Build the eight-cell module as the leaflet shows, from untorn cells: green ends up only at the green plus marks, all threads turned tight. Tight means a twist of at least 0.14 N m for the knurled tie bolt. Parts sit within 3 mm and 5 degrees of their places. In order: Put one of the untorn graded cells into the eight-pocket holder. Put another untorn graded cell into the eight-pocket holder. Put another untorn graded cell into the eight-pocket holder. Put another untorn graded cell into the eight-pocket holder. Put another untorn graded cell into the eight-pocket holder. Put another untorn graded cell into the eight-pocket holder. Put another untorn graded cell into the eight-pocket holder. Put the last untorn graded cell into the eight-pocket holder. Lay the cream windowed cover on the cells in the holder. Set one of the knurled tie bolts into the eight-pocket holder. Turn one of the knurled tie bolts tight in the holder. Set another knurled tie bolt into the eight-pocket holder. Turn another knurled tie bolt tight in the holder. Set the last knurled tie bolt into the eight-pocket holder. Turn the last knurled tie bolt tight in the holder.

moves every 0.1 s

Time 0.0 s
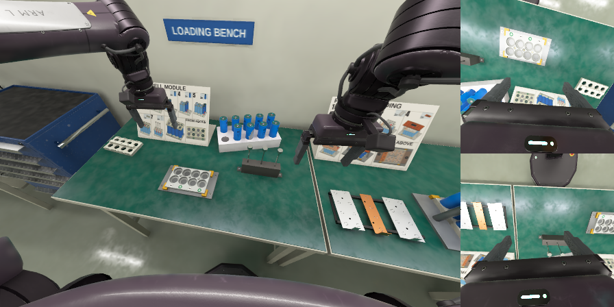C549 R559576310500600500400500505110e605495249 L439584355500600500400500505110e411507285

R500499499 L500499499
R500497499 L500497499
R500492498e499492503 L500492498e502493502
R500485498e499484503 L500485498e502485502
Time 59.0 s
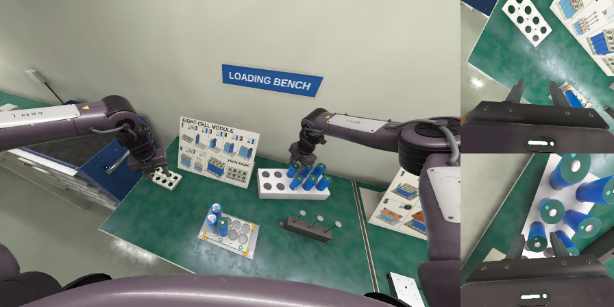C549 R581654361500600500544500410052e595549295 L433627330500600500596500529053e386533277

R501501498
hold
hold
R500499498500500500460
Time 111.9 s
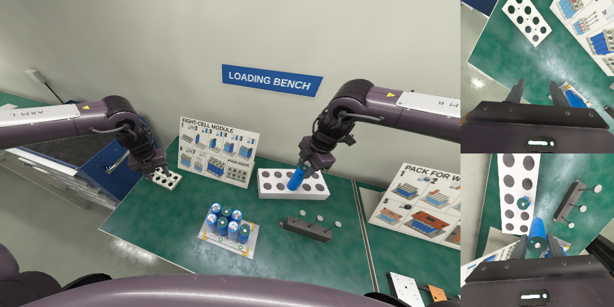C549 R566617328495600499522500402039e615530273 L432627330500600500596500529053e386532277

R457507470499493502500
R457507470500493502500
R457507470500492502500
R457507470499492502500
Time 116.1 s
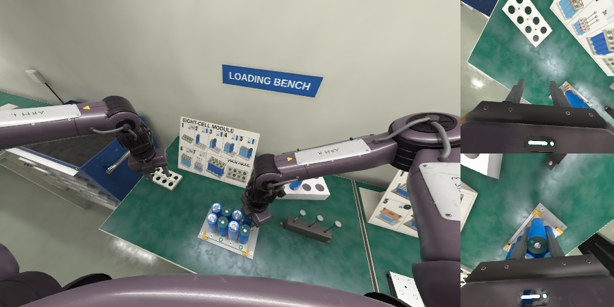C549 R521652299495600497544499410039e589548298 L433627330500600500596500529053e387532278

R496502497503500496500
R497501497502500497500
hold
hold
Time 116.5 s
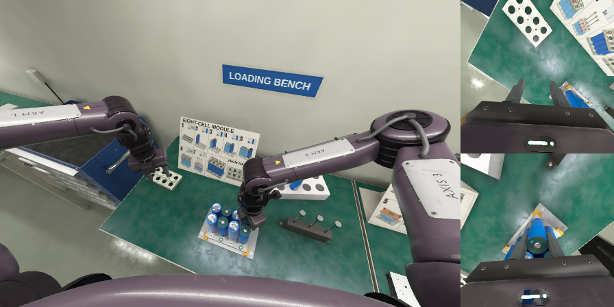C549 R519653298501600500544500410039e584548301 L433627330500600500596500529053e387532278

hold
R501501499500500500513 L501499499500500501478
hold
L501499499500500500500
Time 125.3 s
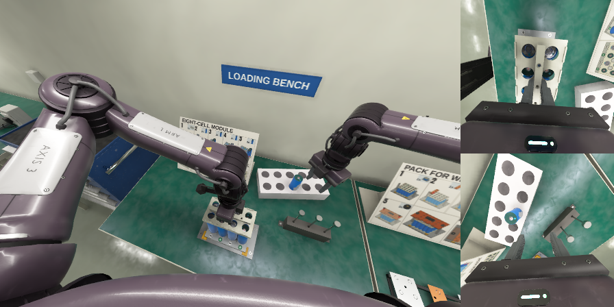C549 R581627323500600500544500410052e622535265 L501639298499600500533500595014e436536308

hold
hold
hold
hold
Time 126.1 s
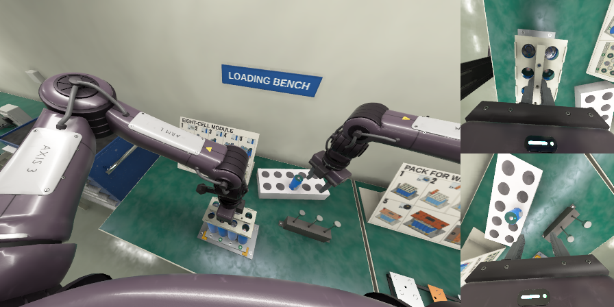C549 R582627323500600500544500410052e622535265 L501639298499600500533500595014e436536309

L498499499
hold
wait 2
L498501498
L497502498500499499500
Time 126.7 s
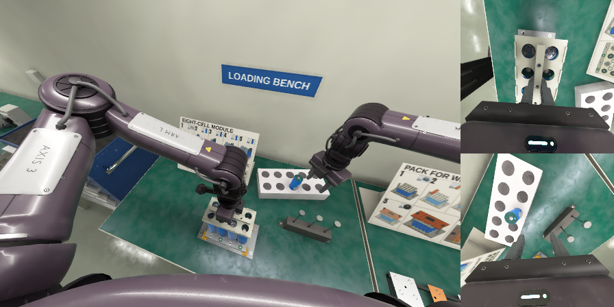C549 R582627323500600500544500410052e622535265 L500639298500600500533500595014e436536308

L498503498
L499504499
L499504499
L499504499
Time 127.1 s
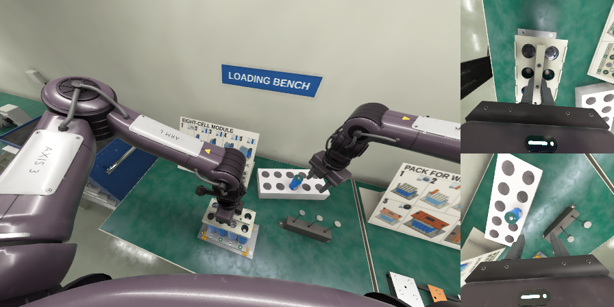C549 R582627323500600500544500410052e622535265 L500641298500600500532500595014e436538309

L499503499
L499503498
L499503498
L499503499
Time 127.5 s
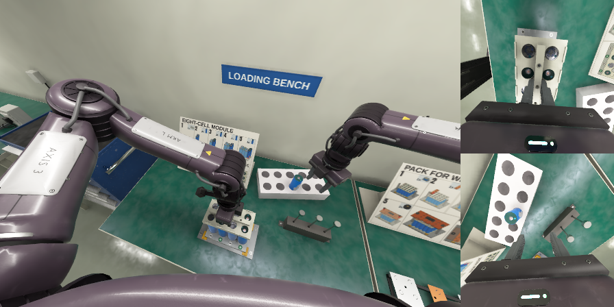C549 R582627323500600500544500410052e622535265 L500643298500600500532500595014e436539309

L498504499
L498504499
L499504499
L499504499
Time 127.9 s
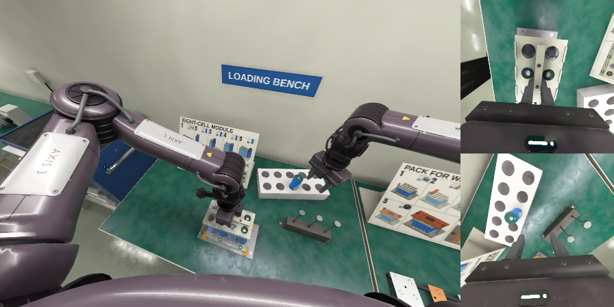C549 R582627323500600500544500410052e622535265 L500645298500600500532500595014e436540309

L499503499
hold
hold
R499499500500500500478 L499502499500500500517
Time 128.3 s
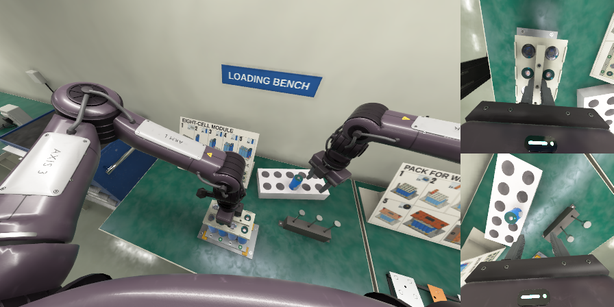C549 R582627323500600500544500410052e622535265 L500645298500600500532500595014e436540309

hold
R499499499
hold
hold
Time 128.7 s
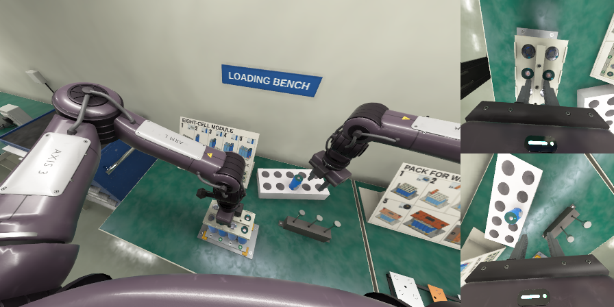C549 R582627323500600500544500410032e622535265 L500646298500600500532500595031e436541309

hold
R497499500 L499497499
R487501507 L497482499
R475502515 L493468501
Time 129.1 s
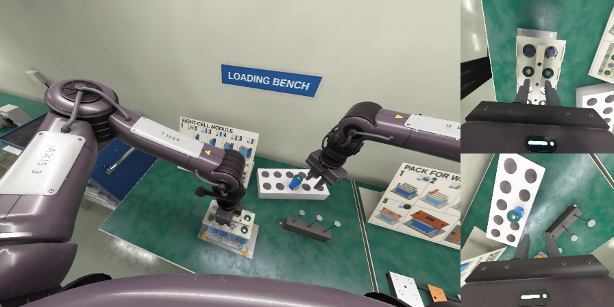C549 R578628326500600500544500410030e620535268 L499640298500600500532500595031e435539309

R467503521 L476472508e473480491
R463504524 L459485515e459485487
R462504525 L450492518e453493484
R464503524 L450495518e454495481
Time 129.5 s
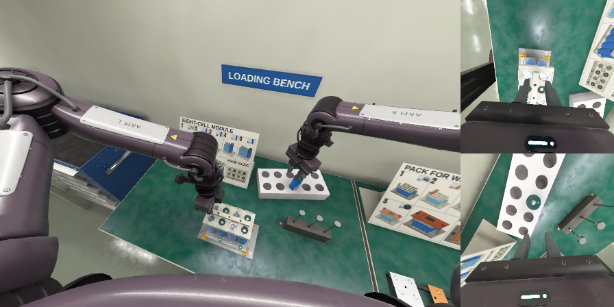C549 R563630336500600500544500410030e610534281 L483634305500600500532500595031e419533303

R469503520 L450497517
R477503514 L452496517
R488500507 L452495517
L451496518
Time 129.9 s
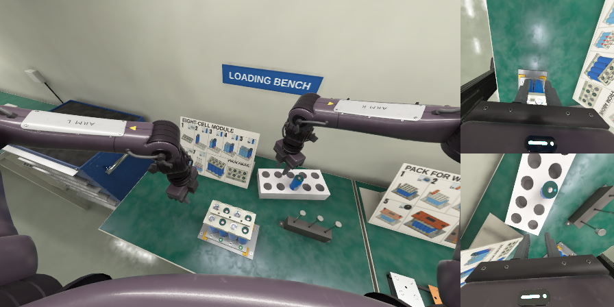C549 R555630342500600500544500410030e601535289 L461632313501600500532500595031e400532292

R500499499 L451496518e472500474
L451496519e477500476
L452496519e481501478
R501500499 L452496518e484503480
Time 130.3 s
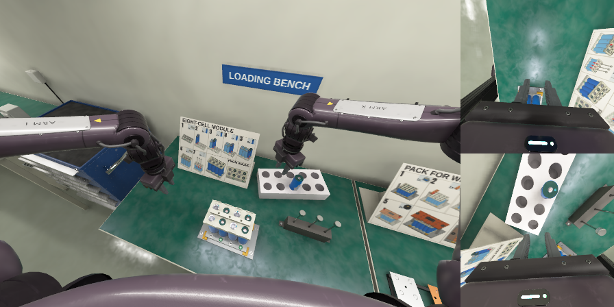C549 R555631342500600500544500410030e601535290 L440631322501600500532500595031e388532280

L451496518
L452496518
L458496515
L467497512
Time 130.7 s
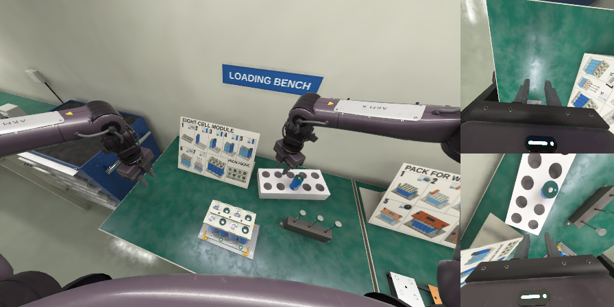C549 R555630342500600500544500410030e601535289 L420629329501600500532500595031e382535271

L482498507
L495498501
L501498499
hold
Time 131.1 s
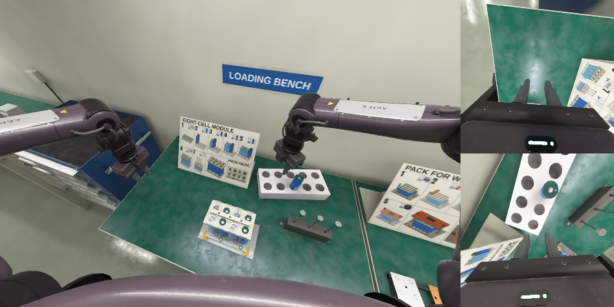C549 R555630342500600500544500410030e601535289 L417629331500600500532500595031e381535270

hold
hold
L502499499
R502499499 L503499499
hold
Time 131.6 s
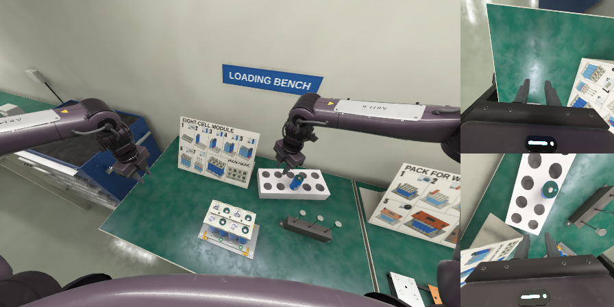C549 R555630342500600500544500410030e601535289 L417629331500600500532500595031e382535271

hold
R501500498 L501499498
hold
B499501497
B495506487
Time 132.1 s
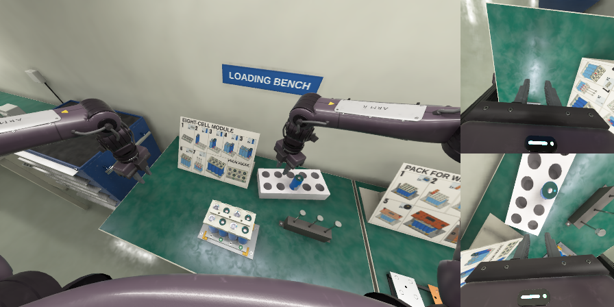C549 R555630342500600500544500410030e601535289 L418629331500600500532500595031e381535270

B488514471
B482522455
B478528443
B476531437
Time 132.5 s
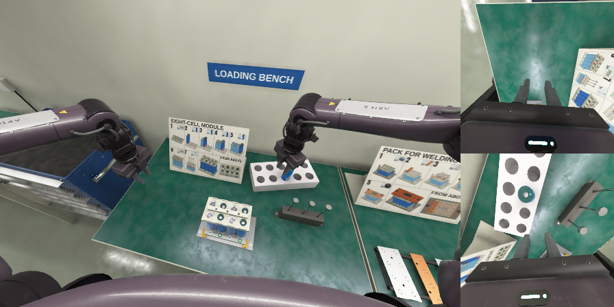C549 R555630341500600500544500410030e601535288 L417629330500600500532500595031e380535269

B476531435
B477529439
B481525448
B486519460
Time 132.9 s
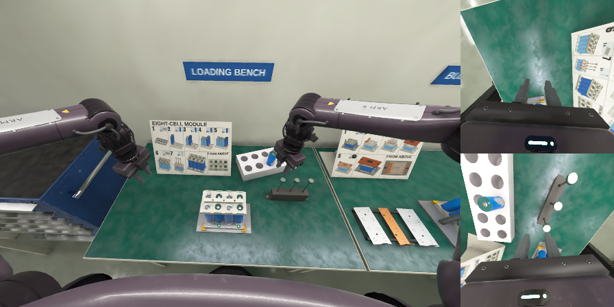C549 R556630343500600500544500410030e602535290 L418629331500600500532500595031e382535272

B492511476
hold
hold
hold
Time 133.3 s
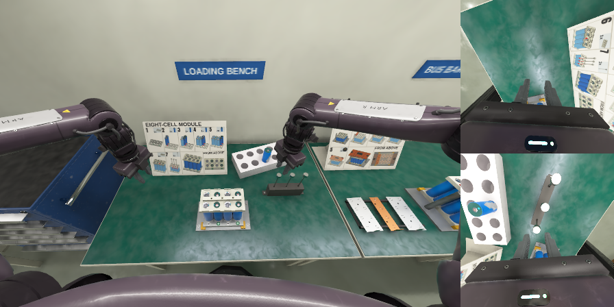C549 R556630343500600500544500410030e602535290 L418629331500600500532500595031e383535272

hold
hold
hold
hold
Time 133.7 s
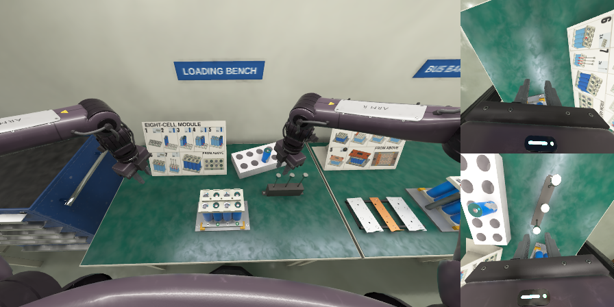C549 R555630342500600500544500410030e601535289 L418629331500600500532500595031e381535270

hold
hold
hold
R501514499
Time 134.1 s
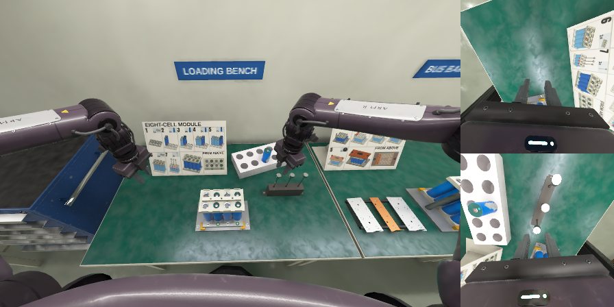C549 R555630342500600500544500410030e601535289 L418629331500600500532500595031e381535270

R500528500
R500529500
R500522500500500500500
R501512499
